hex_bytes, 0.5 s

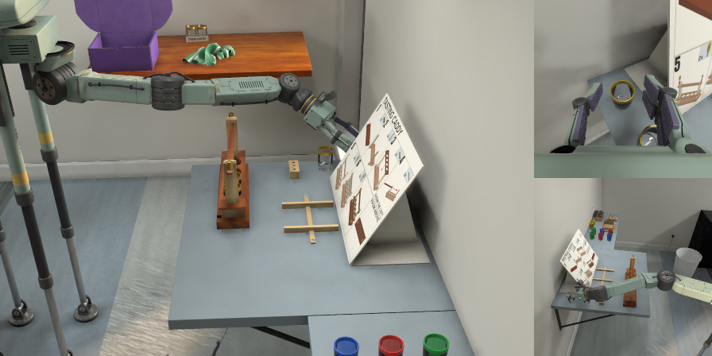R 230 849 1721, 76 50 -41, -48 0 -88, 65. Base. Camera 942, -1 49 87, 100 2 0

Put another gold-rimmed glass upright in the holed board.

78D7FE8D57FA80A7FC7F8800800800
